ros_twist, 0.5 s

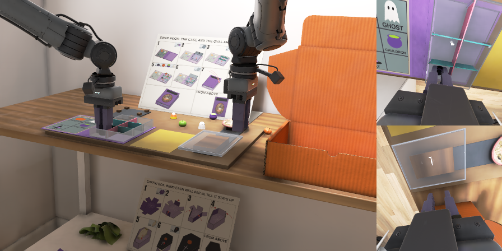R 183 -261 87, 0 0 -100, 100 0 0, 28. L 127 117 33, 0 0 -100, 0 -100 0, 13. Base. Camera -810 -559 376, 88 39 -28, 42 -91 3

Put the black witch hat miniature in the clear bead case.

right_twist: {linear: {x: 0.000, y: 0.000, z: 0.000}, angular: {x: 0.00, y: 0.00, z: 0.00}}
right_gripper: {position: 0.028}
left_twist: {linear: {x: 0.000, y: -0.001, z: -0.001}, angular: {x: 0.00, y: 0.00, z: 0.00}}
left_gripper: {position: 0.028}
cmd_vel: {linear: {x: 0.000, y: 0.000}, angular: {z: 0.000}}
